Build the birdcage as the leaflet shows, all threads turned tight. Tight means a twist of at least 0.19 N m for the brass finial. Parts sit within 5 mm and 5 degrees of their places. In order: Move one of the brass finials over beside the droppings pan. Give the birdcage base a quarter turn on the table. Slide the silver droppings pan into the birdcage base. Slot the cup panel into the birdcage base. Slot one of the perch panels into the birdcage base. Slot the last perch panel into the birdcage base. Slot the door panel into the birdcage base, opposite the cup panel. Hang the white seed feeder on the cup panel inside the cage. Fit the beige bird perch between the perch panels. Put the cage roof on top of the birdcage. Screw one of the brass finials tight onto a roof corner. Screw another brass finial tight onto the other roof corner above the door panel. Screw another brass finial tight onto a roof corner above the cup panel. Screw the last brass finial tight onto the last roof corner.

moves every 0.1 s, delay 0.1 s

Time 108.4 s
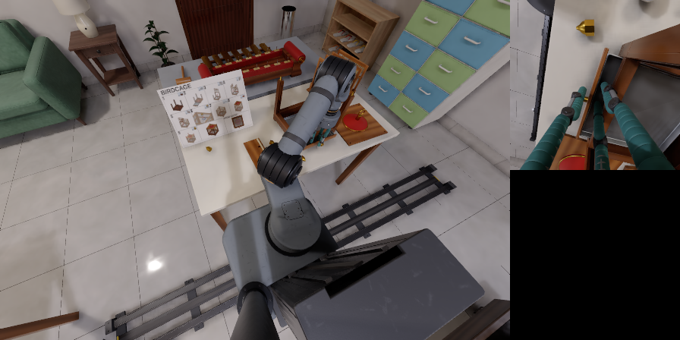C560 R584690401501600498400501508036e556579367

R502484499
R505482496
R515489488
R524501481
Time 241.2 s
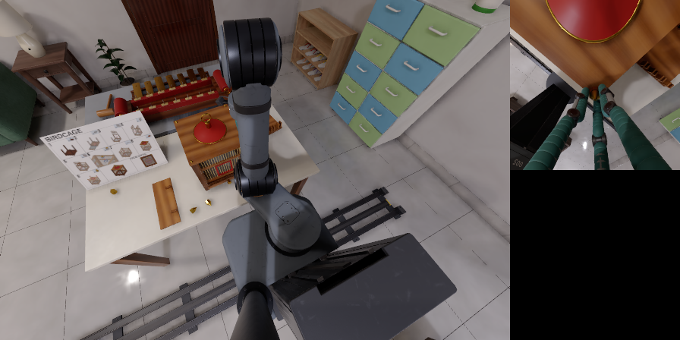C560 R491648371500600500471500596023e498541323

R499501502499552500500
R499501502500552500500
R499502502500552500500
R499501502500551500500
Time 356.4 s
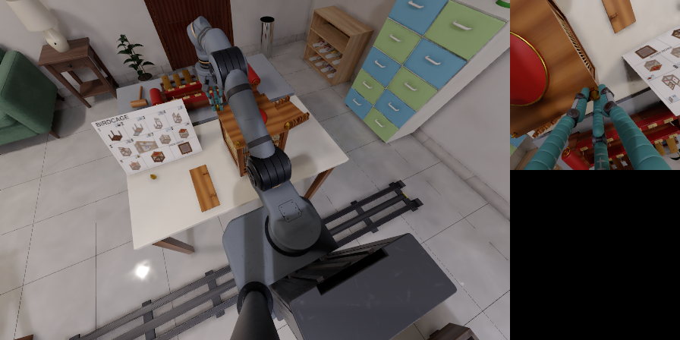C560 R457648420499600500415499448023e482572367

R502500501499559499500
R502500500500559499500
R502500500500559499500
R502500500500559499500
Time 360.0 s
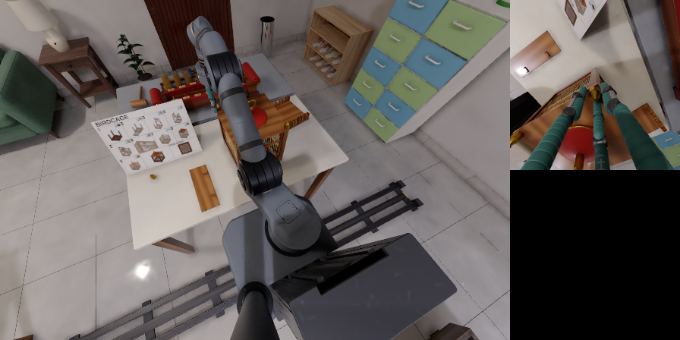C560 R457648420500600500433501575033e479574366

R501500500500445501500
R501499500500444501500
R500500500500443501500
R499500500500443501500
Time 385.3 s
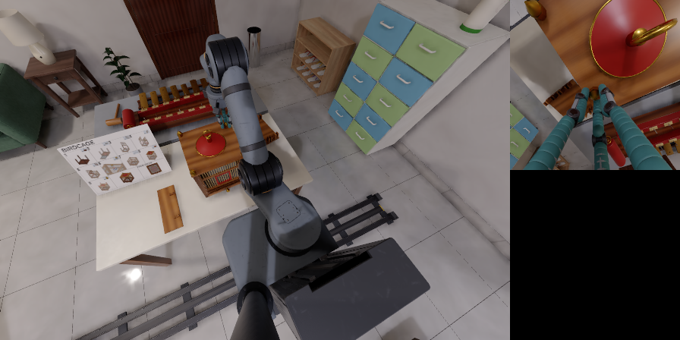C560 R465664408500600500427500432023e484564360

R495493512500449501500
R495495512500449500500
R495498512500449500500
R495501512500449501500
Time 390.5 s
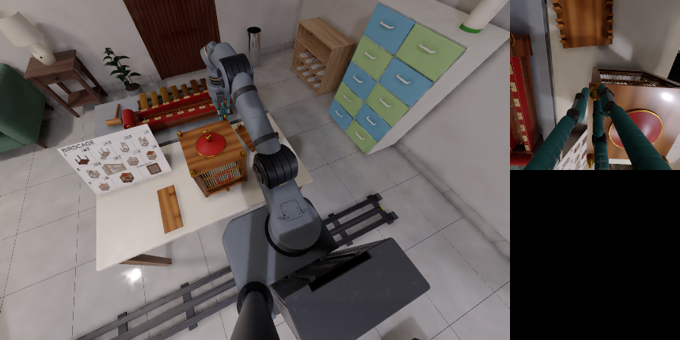C560 R462667424500600500594500467023e486580373

hold
R498502501
R498502500
R499502499
R501500498
R502500498
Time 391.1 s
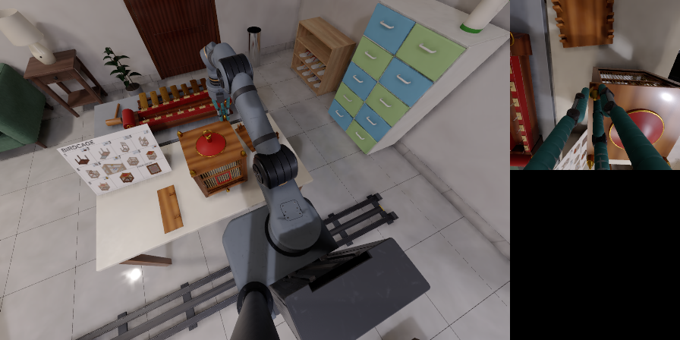C560 R462668424500600500595500467023e486580372

R502501499
R503502499
R503503499
R503502500
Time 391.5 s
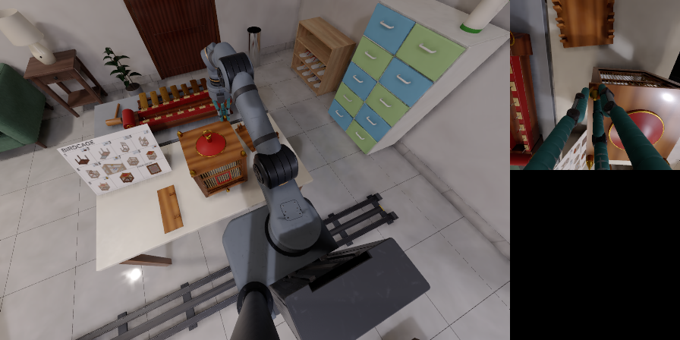C560 R462669424499600500595501468023e486579372

R504502501
R503501502
R503501502
R502501503
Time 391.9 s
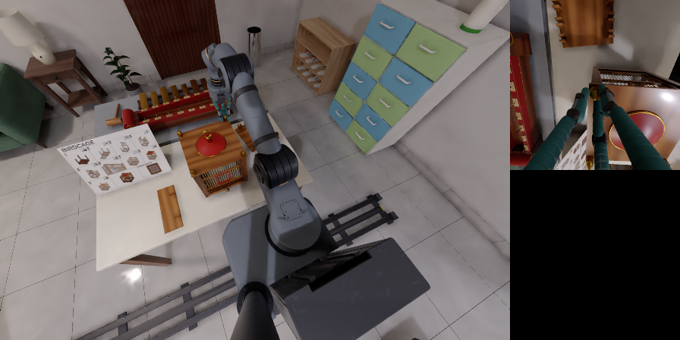C560 R462669424499600500595501468023e487580373

R502502504
R501502504
R500501504
R500502504
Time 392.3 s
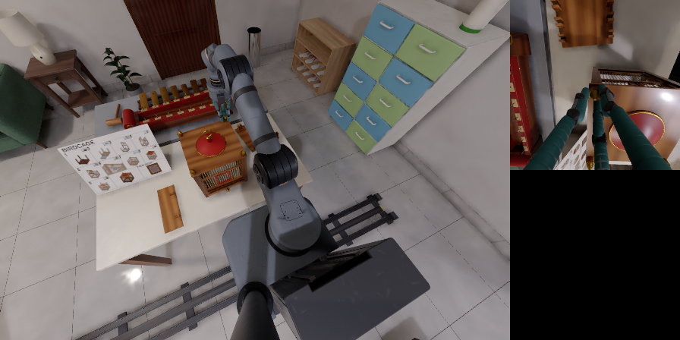C560 R462669424500600499595500467023e486581374

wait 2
R500502503
R500502502
R500501502500509500490
R500502502500525500500
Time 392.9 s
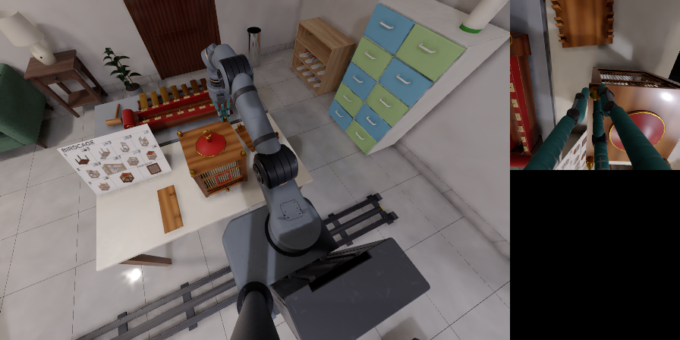C560 R462669424500600499594500466023e486580373

R500502501500539500500
R500501501500547499500
R500501501500551499500
R500502501500552499500
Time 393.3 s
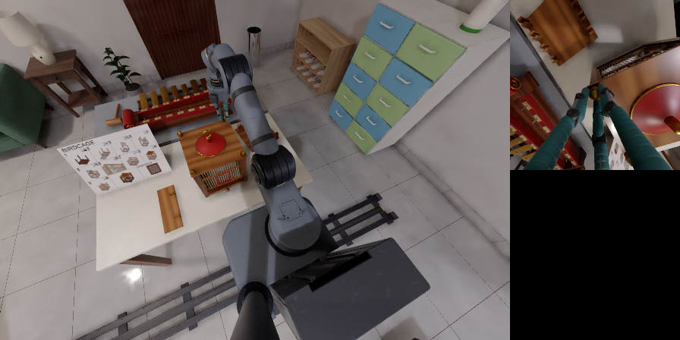C560 R462669424499600499559500419023e485580373

R500501501500552499500
R500502501500551499500
R500502501499552499500
R500501501499552499500
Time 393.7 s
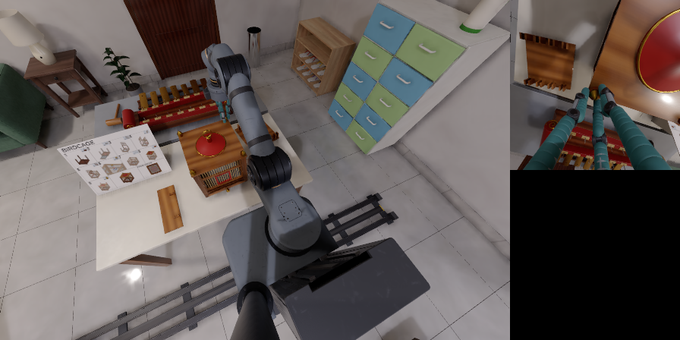C560 R462670424499600500486500401023e484579372

R500502501500551499500
R500502501500551500500
R500501501500552500500
R499501501499552499500
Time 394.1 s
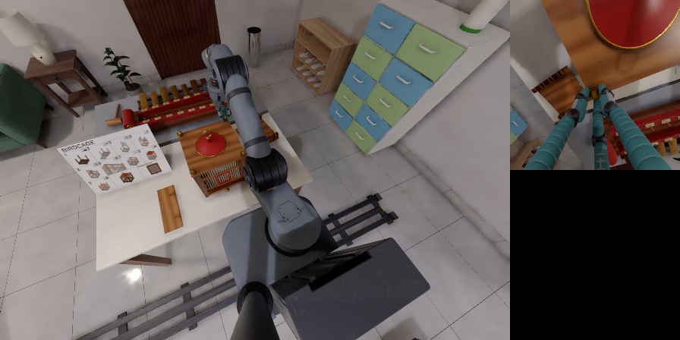C560 R462670424499600500421499439023e483580372

R499502501499552500500
R499502501500551500500
R499501501500551499500
R499501501499551500500
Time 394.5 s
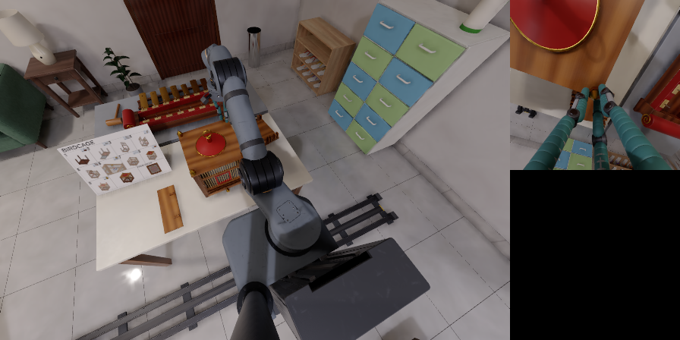C560 R462670424499600500401500511023e481581371

R499502502500551500500
R499502502500551500500
R499501502500552500500
R499501502499551499500
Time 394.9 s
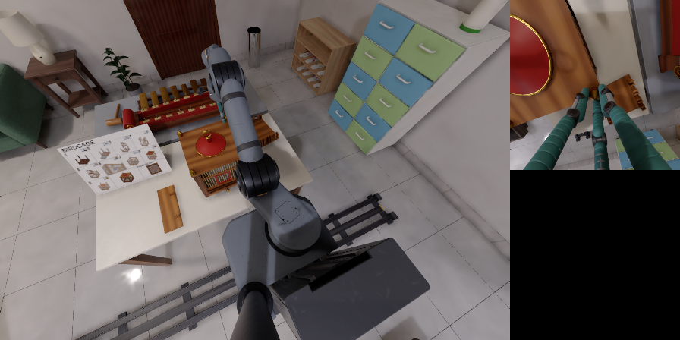C560 R462670424499600500436500577023e480582370

R499502502499551500500
R499502502500551500500
R499501502500552499500
R499501502500552499500
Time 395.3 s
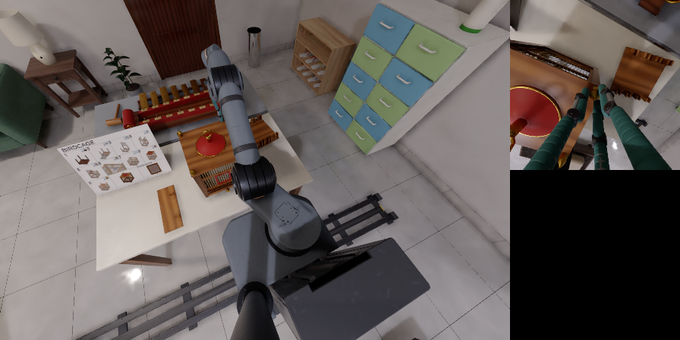C560 R462670424499600499508501600023e479584369

R499501502500551499500
R499501502500551499500
R500502502500551499500
R500502502500550499500
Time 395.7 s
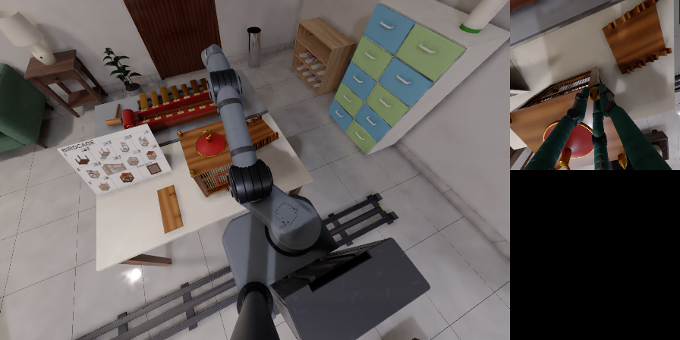C560 R462670424499600500575501566023e477587368

R500501502499546500500
R500501502499537500500
R500501502500521500500
R500501502500507500500
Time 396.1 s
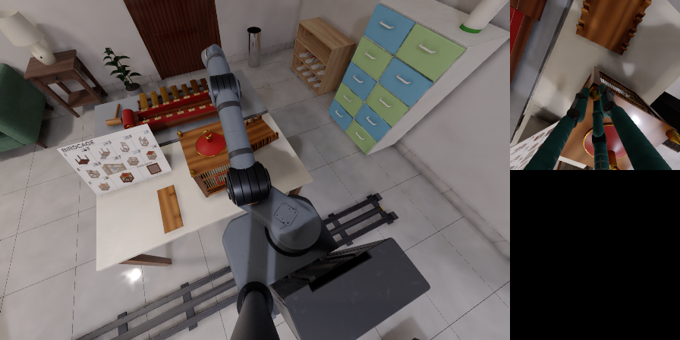C560 R462670424499600500599501511023e477590368

hold
hold
R500501501500481500510
R500501501500463500500
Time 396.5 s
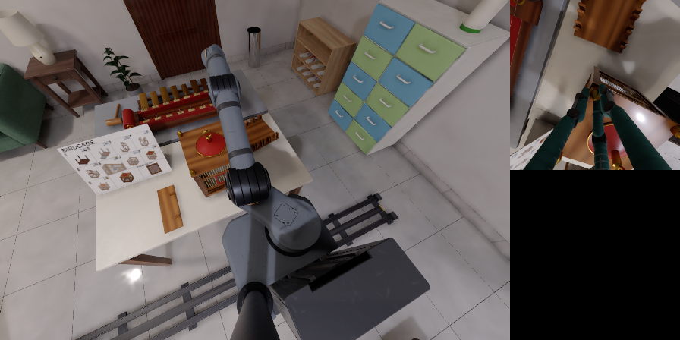C560 R462670424499600500599501511023e477590368

R500501500500451500500
R500500500500445500500
R500499500501443501500
R500500500501443501500
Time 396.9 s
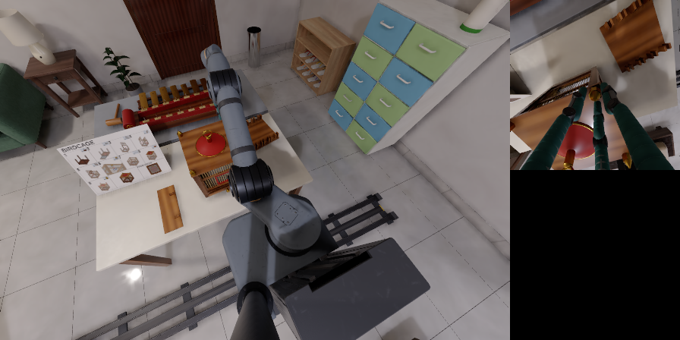C560 R462670424500600499565500576033e477587368

R500500500500443501500
R500500500500443500500
R501500501500443500500
R500500500500443501500
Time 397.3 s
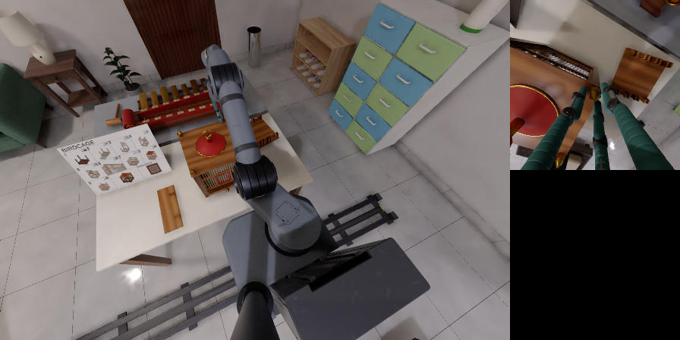C560 R462670424500600500485500599033e479583369

R500500500500443501500
R500500500500443501500
R500500500500443501500
R500500500500443501500
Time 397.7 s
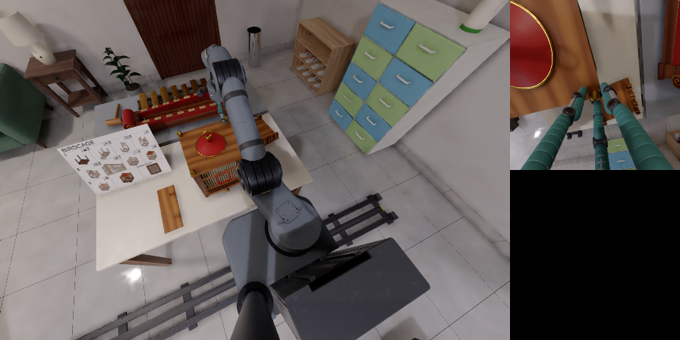C560 R462670424500600499416500554033e481581370

R500500500500442500500
R500500500501442500500
R500500500500443501500
R500500499500443501500
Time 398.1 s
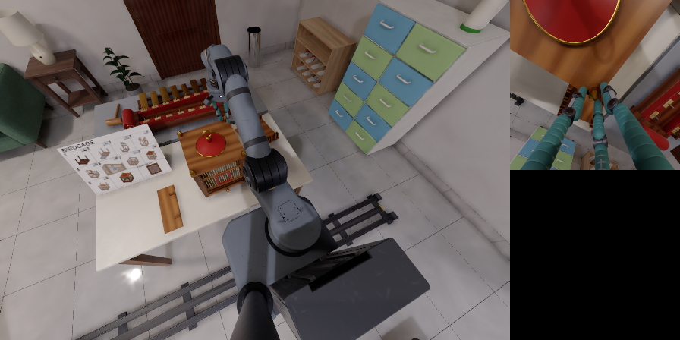C560 R462670424500600500404500471033e482580371

R500500500500443501500
R500500500500443500500
R500500500500442500500
R500500500500443501500
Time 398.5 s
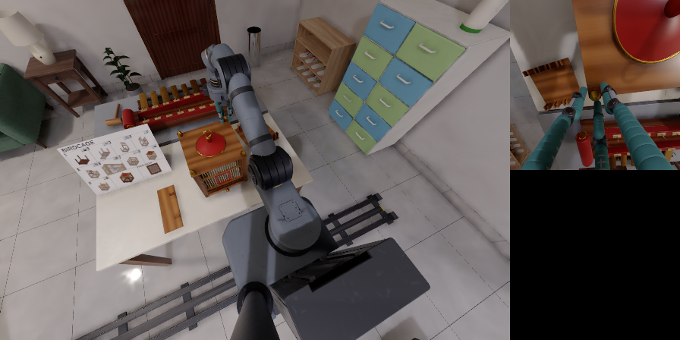C560 R462670424500600500459500409033e484579372

R500500500500443501500
R500500500500443500500
R500500500500442500500
R500500500500444500500
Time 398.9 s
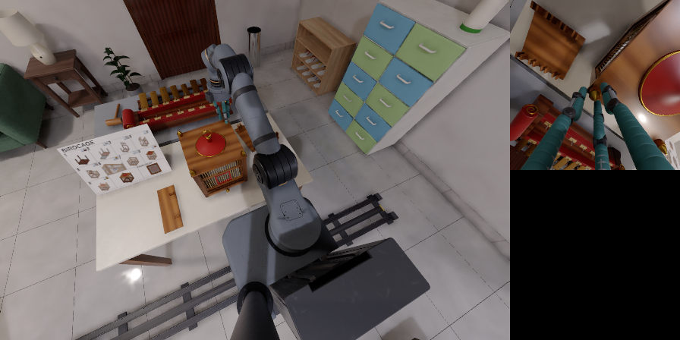C560 R462670424500600500542500409033e486580373

R500500500500449501500
R500500500500460501480
R501500500500492500500
R500500500500526500500
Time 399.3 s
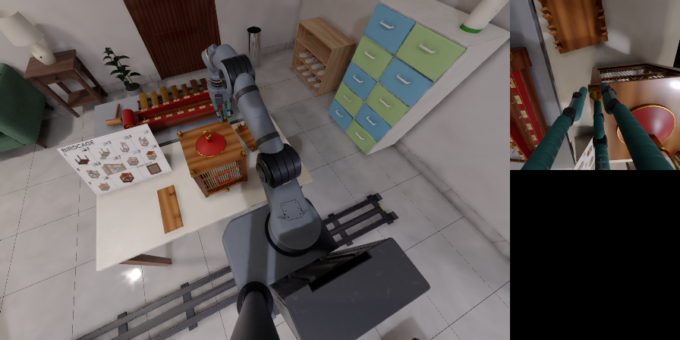C560 R462670424499600499588500453030e487581373

R499500500500546500500
R500500499500554499500
R500500499500556499500
R500500499499557500500
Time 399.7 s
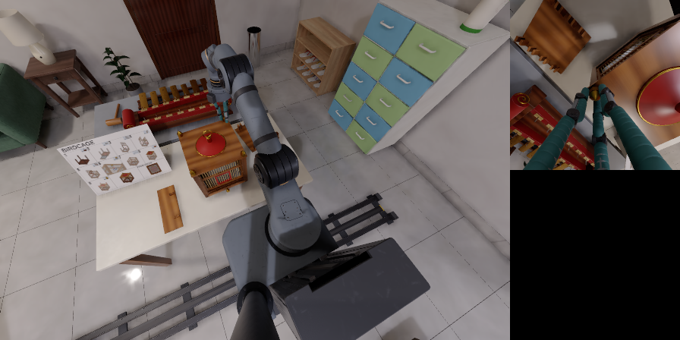C560 R462670424500600500540500408024e486580373

R500500500499557500500
R500500500499556500500
R500500500500556500500
R500500500499557500500e493501497
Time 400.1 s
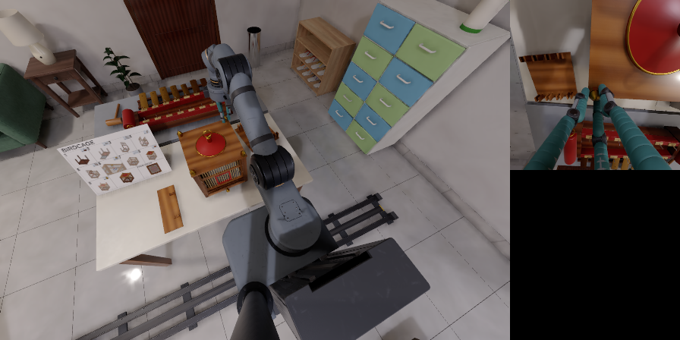C560 R462670424499600500457500409023e485580372

R499500500499557500500
R499500500500556499500
R499500500500556499500
R499500500499556499500
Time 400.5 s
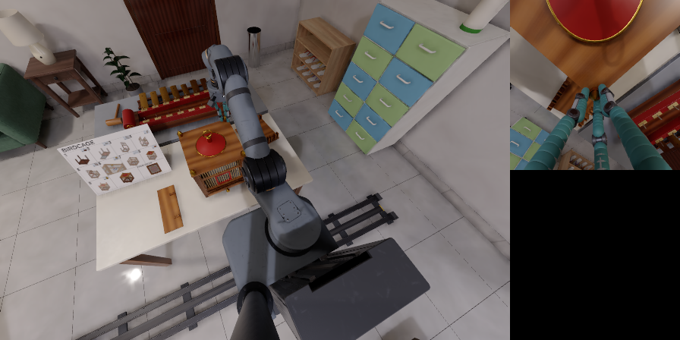C560 R462670424499600500404499472023e482580371

R499500500499557500500
R499500500500557500500
R499500500500557500500
R500500501499556500500
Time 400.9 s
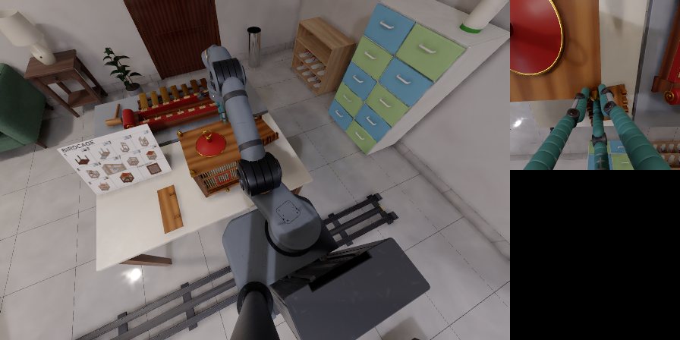C560 R462670424499600500416500554023e481581370

R500500501499556499500
R500501501499557499500
R500501501500556500500
R500501501500557499500
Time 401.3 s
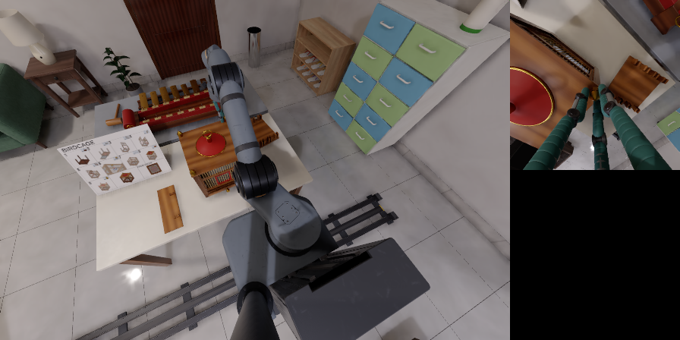C560 R462670424499600500484500599023e479583370

R500501501499556499500
R500501501500556499500
R500501500500556499500
R500501500499556499500
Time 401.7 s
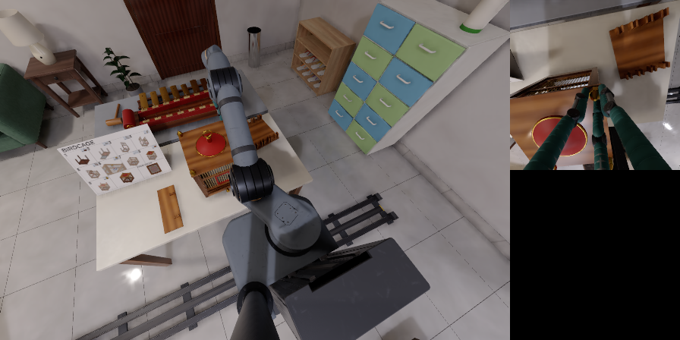C560 R462670424499600500563500577023e478586368

R500501500499551499500
R500501500499542499500e497512499
R500501500499525500500
hold
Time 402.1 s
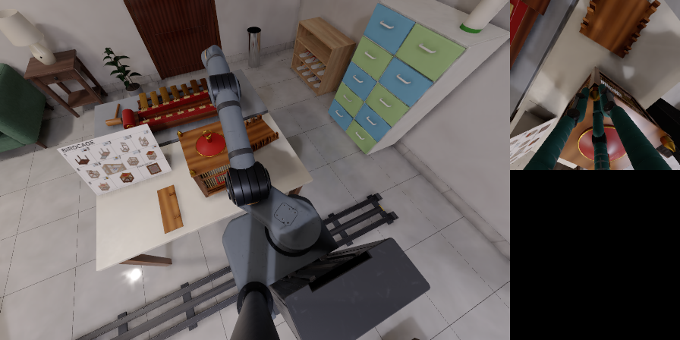C560 R462670424499600500598501520023e477589367

hold
hold
R500501500500482500510
R500501500500464500500
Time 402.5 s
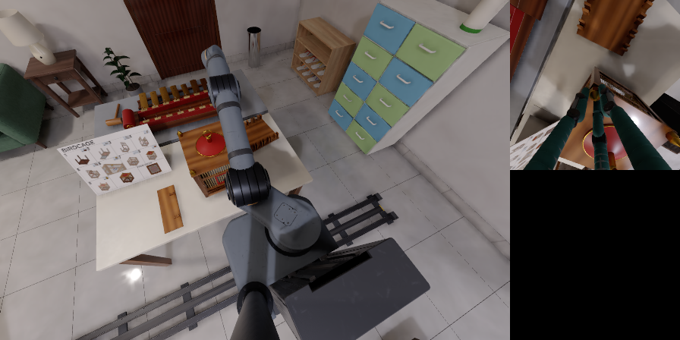C560 R462670424499600500598501520023e477590367

R500501500500453500500
R501500500500447500500
R500499500500444501500
R500499500500443501500
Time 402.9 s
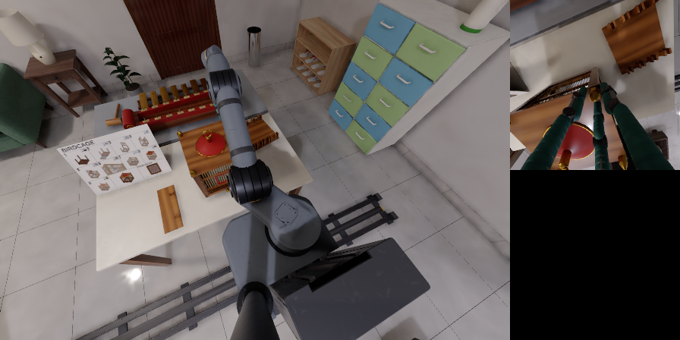C560 R462670424500600500560500580033e477587368

R500499500500444500500
R500500500500444500500
R500500500500444501500
R500500500500444501500
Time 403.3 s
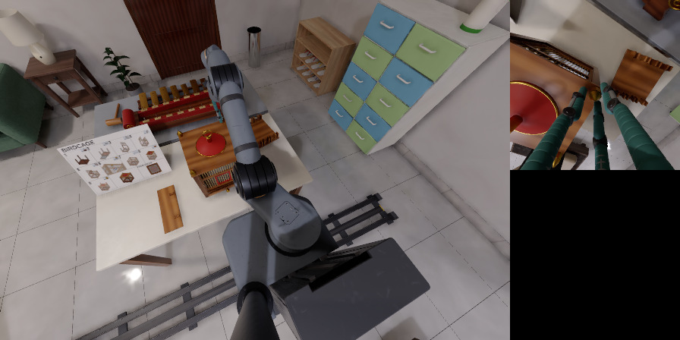C560 R462670424500600499480501598033e479584369

R500500500500444501500
R500500500500444501500
R500500500500444501500
R500500500501444501500
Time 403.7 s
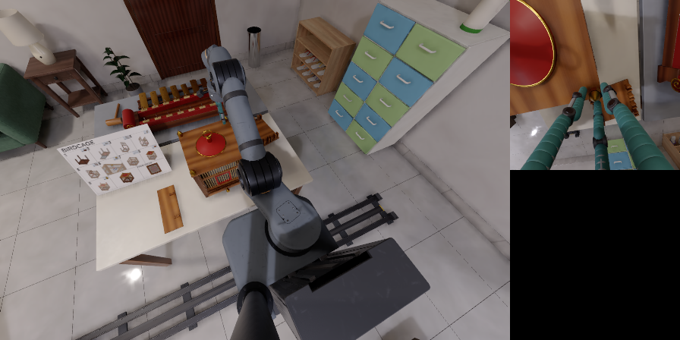C560 R462670424500600499414500551033e481581370

R500500500501444501500
R500500500500444500500
R500500500500444500500
R500500500500444500500
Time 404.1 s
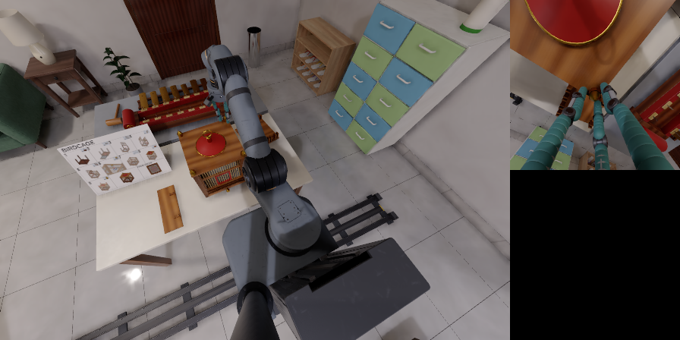C560 R462670424500600500405500469033e482580371

R501500500500444501500
R501500500500444501500
R500500500500444500500
R500500500500444500500
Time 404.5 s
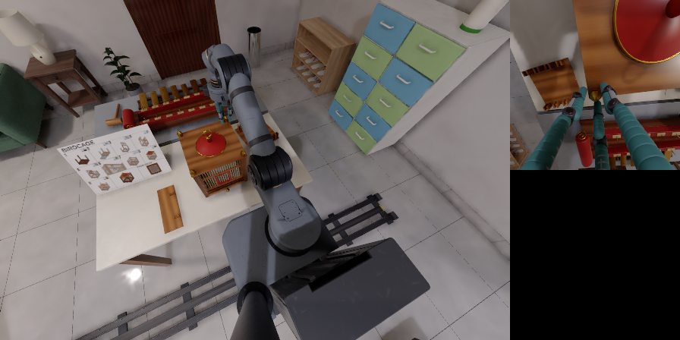C560 R462670424499600500459499409033e484579372

R500500500500444501500
R500500500500443501500
R500500500500443500500
R500500500501445500500
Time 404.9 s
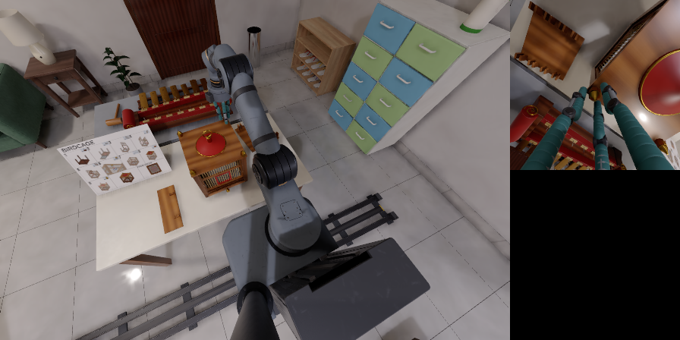C560 R462670424499600499541500409033e486580373

R500500500500450501500
R500500500500461501480
R500500500500493500500
R500500500500526499500
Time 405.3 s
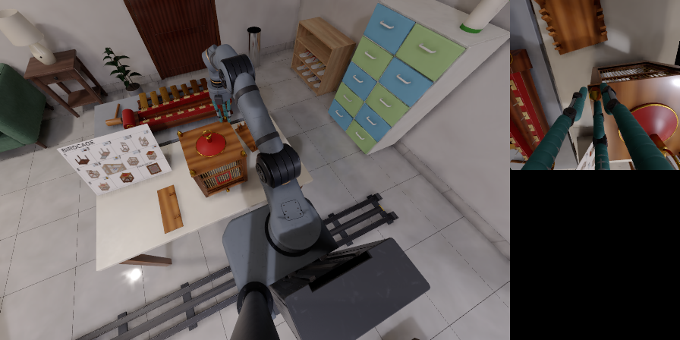C560 R462670424499600500587501451029e487580373

R499500500500546499500
R500500499500554500500
R500500499500557500500
R500500500499558500500
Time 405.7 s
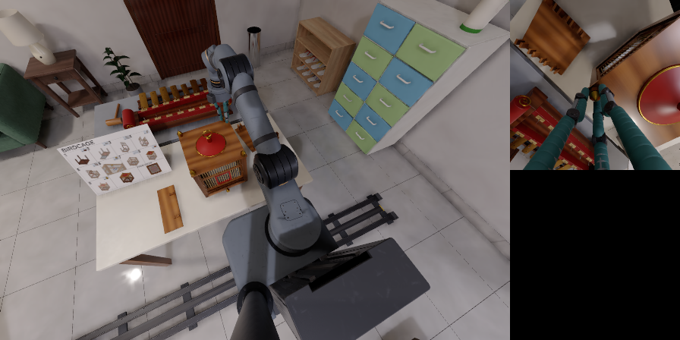C560 R462670424500600500536500407024e486580373

R499500500499558500500
R499500500499558500500
R499500500499557500500
R499500500499557500500
